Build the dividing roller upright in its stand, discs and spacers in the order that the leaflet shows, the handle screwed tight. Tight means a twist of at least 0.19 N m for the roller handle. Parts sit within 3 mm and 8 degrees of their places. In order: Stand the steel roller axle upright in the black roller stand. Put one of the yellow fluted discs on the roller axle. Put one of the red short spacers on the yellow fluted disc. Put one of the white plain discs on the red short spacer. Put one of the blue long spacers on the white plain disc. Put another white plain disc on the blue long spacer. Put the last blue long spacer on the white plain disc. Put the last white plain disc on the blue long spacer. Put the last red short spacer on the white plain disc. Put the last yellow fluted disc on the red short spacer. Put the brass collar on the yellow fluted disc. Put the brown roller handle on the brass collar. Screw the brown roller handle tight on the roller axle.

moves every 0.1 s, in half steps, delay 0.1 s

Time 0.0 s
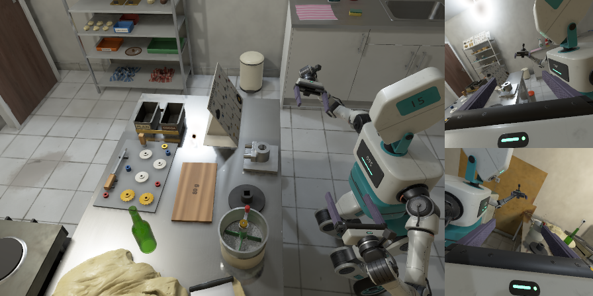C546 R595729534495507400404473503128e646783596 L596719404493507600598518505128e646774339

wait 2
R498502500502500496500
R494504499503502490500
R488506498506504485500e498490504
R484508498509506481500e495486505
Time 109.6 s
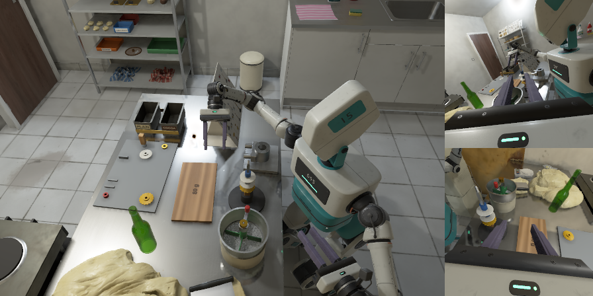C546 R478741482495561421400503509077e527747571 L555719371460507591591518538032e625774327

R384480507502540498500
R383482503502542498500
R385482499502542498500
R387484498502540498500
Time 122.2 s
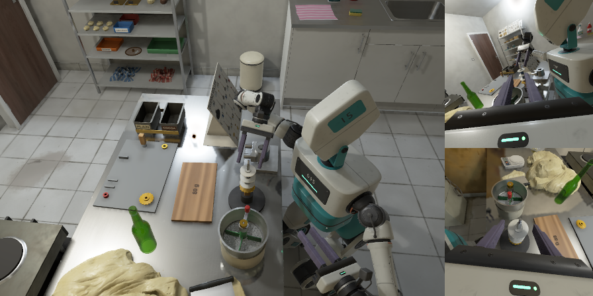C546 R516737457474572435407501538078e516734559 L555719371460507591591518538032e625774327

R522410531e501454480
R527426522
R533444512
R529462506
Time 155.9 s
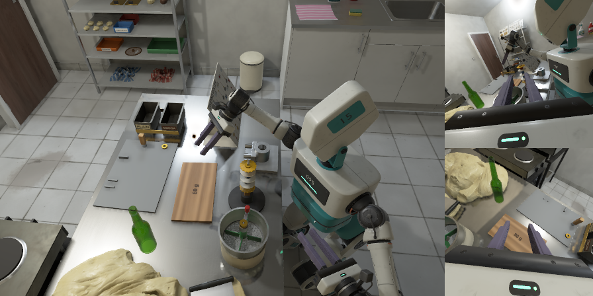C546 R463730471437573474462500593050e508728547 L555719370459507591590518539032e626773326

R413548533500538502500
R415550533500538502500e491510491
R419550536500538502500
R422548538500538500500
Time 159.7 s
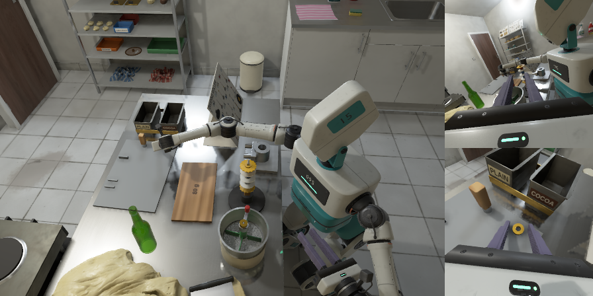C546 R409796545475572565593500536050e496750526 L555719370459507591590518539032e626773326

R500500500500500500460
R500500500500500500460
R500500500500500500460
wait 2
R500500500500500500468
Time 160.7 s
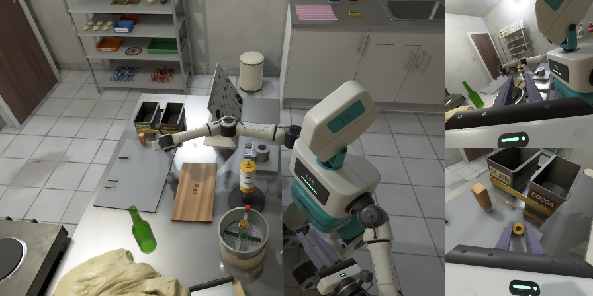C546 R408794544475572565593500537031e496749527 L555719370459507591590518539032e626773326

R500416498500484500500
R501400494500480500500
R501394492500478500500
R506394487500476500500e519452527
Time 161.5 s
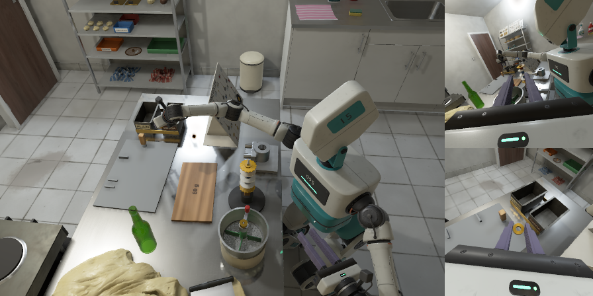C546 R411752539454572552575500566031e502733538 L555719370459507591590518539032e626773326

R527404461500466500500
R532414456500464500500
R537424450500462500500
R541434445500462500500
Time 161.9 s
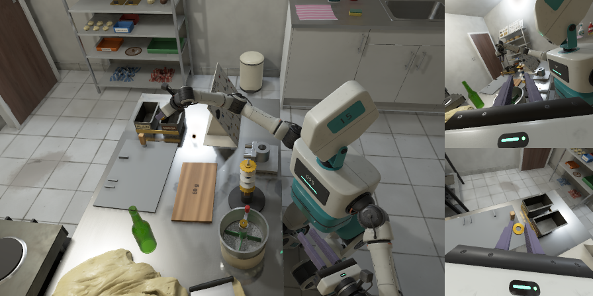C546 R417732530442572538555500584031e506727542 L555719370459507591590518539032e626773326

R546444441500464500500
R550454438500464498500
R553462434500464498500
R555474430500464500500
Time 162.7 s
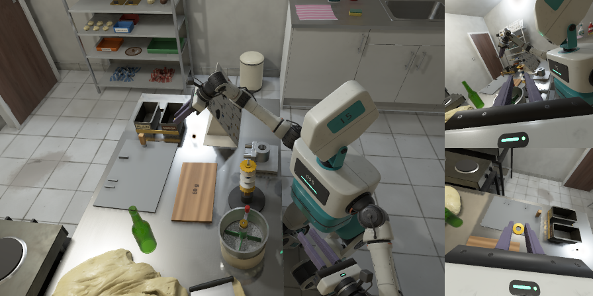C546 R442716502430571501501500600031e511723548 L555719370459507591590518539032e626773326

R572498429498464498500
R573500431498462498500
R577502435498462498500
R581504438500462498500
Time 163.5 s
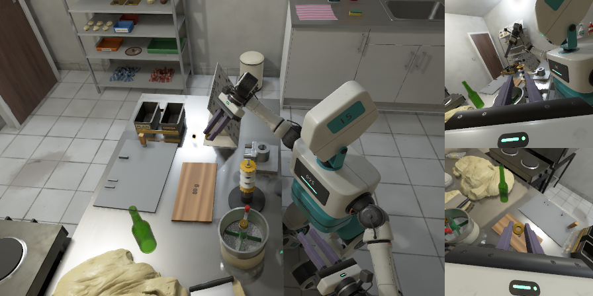C546 R477717475440572464447499585031e513723551 L555719370459507591590518539032e625773326

R599514452498462498500
R602518457500462498500
R604522463500462498500
R601522469498464498500
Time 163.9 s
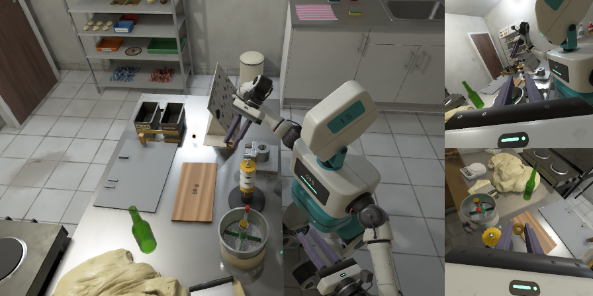C546 R500721466453572449426499567031e515723553 L555719370459507591590518539032e626773326

R590520473499468496500
R565516482501478496500
R538510489500488498500
R519504494498494498500
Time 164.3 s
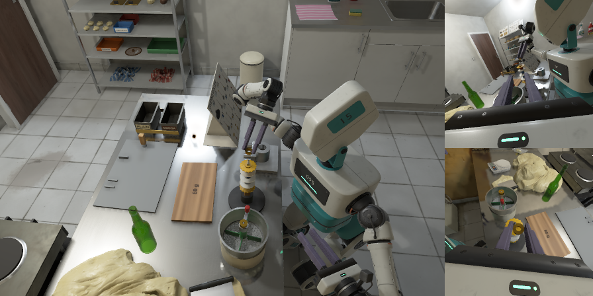C546 R516725462464572440414499551031e515724554 L555719370459507591590518539032e626773326

R510502497500496498500
hold
hold
R500500500
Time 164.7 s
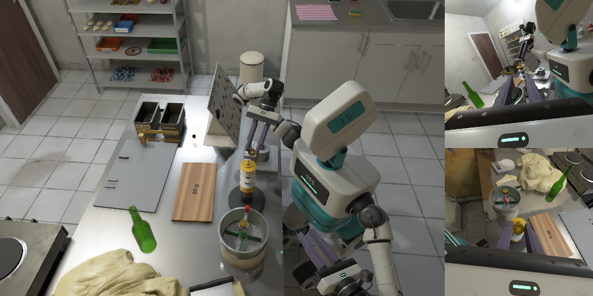C546 R518725461466572440413500549031e515724554 L555719370459507591590518539032e626773326

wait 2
R493500489
R487500478
R484504470
R484508470e492494487
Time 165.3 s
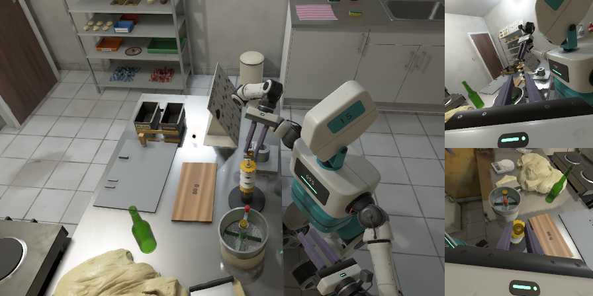C546 R517725458466572440413500549031e514723552 L555719370459507591590518539032e626773326

R488516480e498502498
R495524493e501510506
R498528500e503514510
R500528500
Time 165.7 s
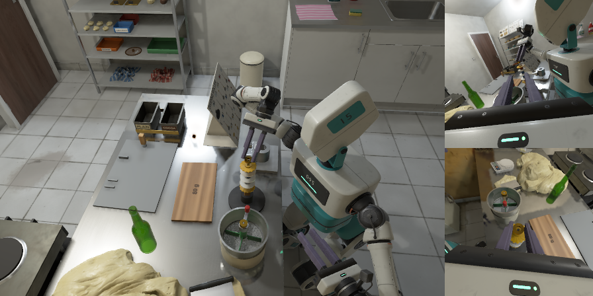C546 R515730454466572440413500549031e513723551 L555719370459507591590518539032e626773326

R502526500
R500522500500500500513
R500512500
hold
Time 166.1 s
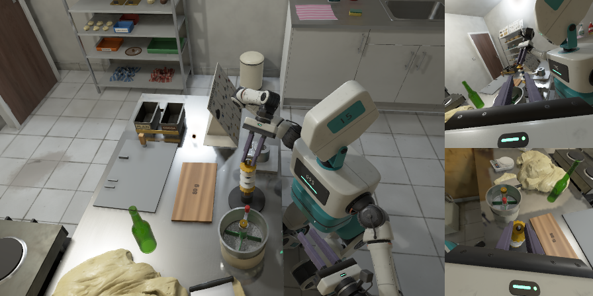C546 R515735454466572440413500549031e513726553 L555719370459507591590518539032e626773326

hold
hold
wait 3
R500498500 L500498500
R500490500e500488500 L500488500e500490500
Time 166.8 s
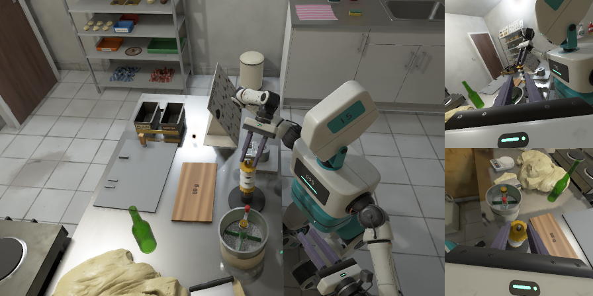C546 R515735454466572440413500549044e513726553 L555719370459507591590518539032e626773326

R500478500e500476500 L500476500e500476500
R500466500e500464500 L500466500e502466500
R500458500e500458500 L500458500e500458500
R500448500e501452496 L500450500e496452499
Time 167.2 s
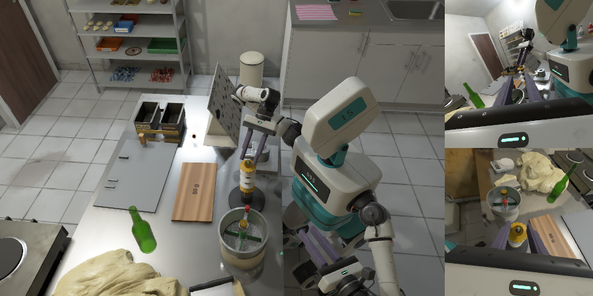C546 R515730454466572440413500549044e513722553 L555714370459507591590518539032e625769326

R500446500e499452496 L500448500e494452497
R500454500e498456498 L500454500e498456500
R500458500e500458500 L500458500e502458500
R500460500e500458500 L500458500e502458500
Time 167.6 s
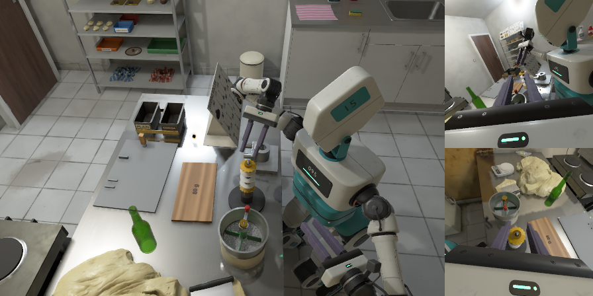C546 R515719454466572440413500549044e513711553 L555703370459507591590518539032e625758326

R500456500e500456500 L500456500e500456500
R500456500e500454500 L500456500e500456500
R500456500e502456500 L500456500e500456500
R500458500e500458500 L500460500e500460500
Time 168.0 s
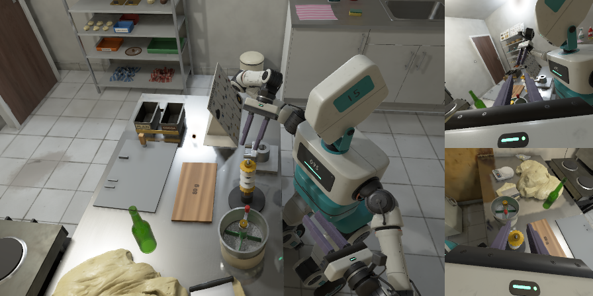C546 R515709454466572440413500549044e513702553 L555694370459507591590518539032e625749326

R500458500e500458500 L500458500e500458500
R500458500e500458500 L500456500e500458500
R500460500e500458500 L500458500e500458500
R500458500e500458500 L500460500e502458500
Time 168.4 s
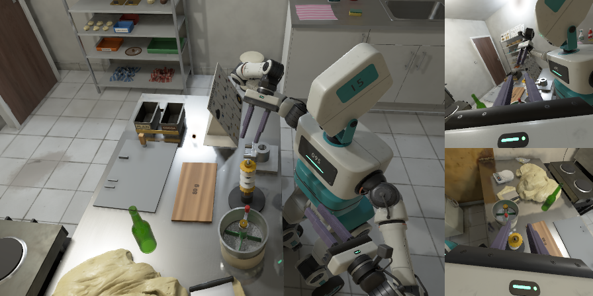C546 R515700454466572440413500549044e513693553 L555684370459507591590518539032e625739326

R500458500e500458500 L500460500e502458500
R500464500e502460502 L500464500e504462501
R500476500e501468504 L500476500e506470503
R500488500e501484504 L500488500
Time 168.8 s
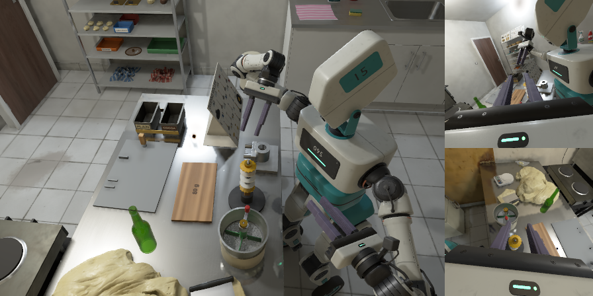C546 R515691454466572440413500549044e513683553 L555676370459507591590518539032e625730326

hold
hold
hold
hold
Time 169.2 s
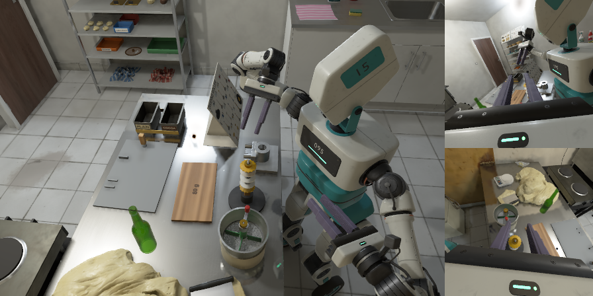C546 R515690454466572440413500549044e513682553 L555674370459507591590518539032e626728326

hold
R490496503
R471490508496504499500
R443482519492510499500e515518526
R413474535488514498500e523528537
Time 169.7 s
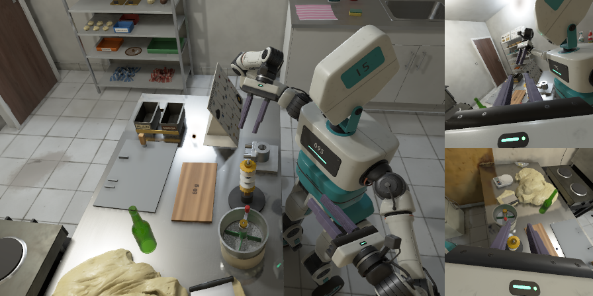C546 R512689455466572439413501550044e514683554 L555674370459507591590518539032e626728326

R384472558484518500500e532540547
R358482585484526502500e542546552
R340496618486532502500e551550555
R333514656489536505500e559558556
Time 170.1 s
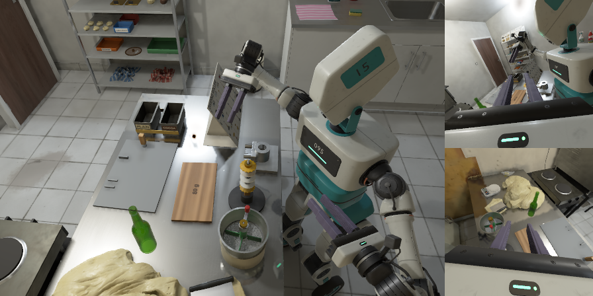C546 R487684467457565437421507561044e520691564 L555674370459507591590518539032e626729326

R338540693493540505500
R358566726499544504500
R388590746506546501500e577554540 Le500500500
R423608750510544497500e577552532
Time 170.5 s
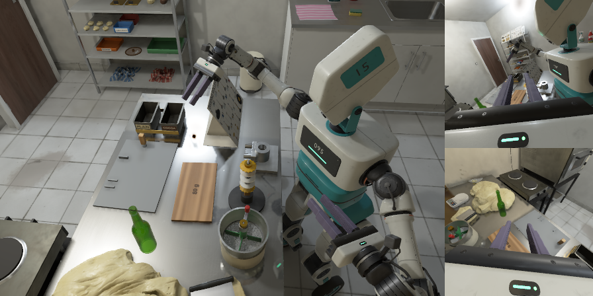C546 R452692506440561448441510580044e534703576 L555674370459507591590518539032e626728326

R459618739513540496500e575544526
R490618717515534492500e570536519
R513604679513528492500e557532511
R523582634511522491500e546526506
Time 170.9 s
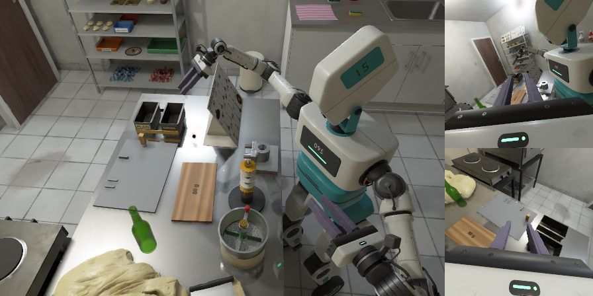C546 R441717557431567472466504594044e550712582 L555674370459507591590518539032e625729326

R519554587509514493500
R511526542506508497500
R503508510
R500500500
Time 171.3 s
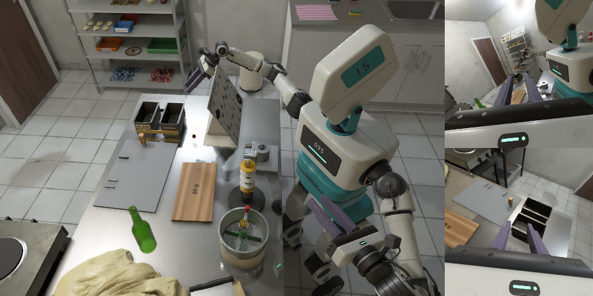C546 R444730578432571484477500597044e557716583 L555674370459507591590518539032e626728326

hold
hold
B500500505
B500500518
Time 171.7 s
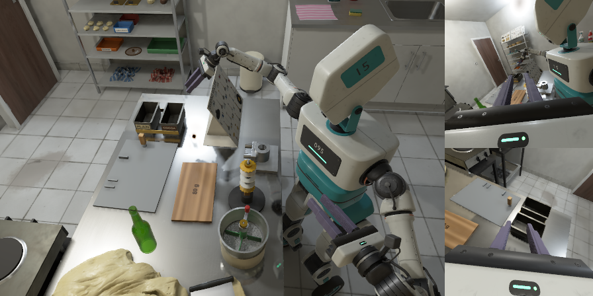C546 R444730578432571485478499597044e557716583 L555674370459507591590518539032e626728326

R498500498 B500500535
L502500498 B500500550
R499498496 B500500559
L502500498 B500500559
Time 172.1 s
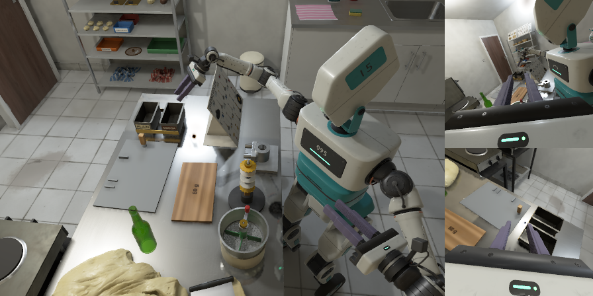C546 R431730557434571477466499594044e545716577 L566674364449507585585518550032e639728328

B500500552
B500500540
L498500502 B500500523
R501502504
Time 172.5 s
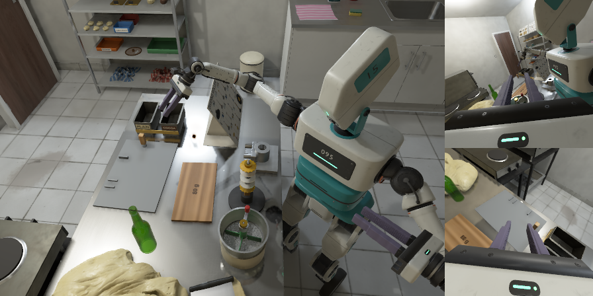C546 R419730530438572468453499588044e527716566 L580674358437507577577518562032e659728335

hold
L498500502
R500498500
hold
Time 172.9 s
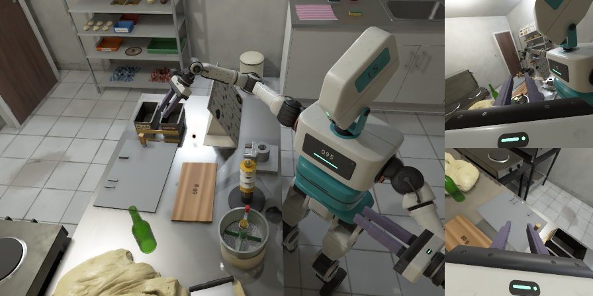C546 R419730530438571467453499588044e526716565 L580674359437507577577518562032e660728335

hold
hold
R496504501500504500500
R491510505500510500503
R478526511500518500500
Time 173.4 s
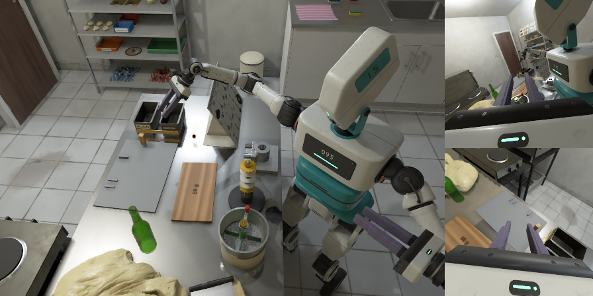C546 R418730530437571469455499589044e526716565 L580674359437507577577518562032e660728335

R465542518500526500500
R455556520500530500500
R449564524500534502500
R446568525500536502500e475494489
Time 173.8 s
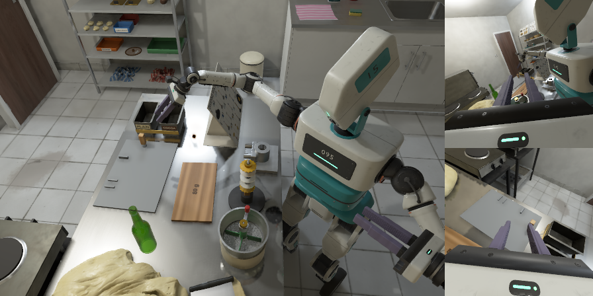C546 R410741534433572482473499596047e526714564 L580674359437507577577518562032e660728335

R446570527500536502500
R446570525500536502500
R447572523500536500500
R447570521500534502500
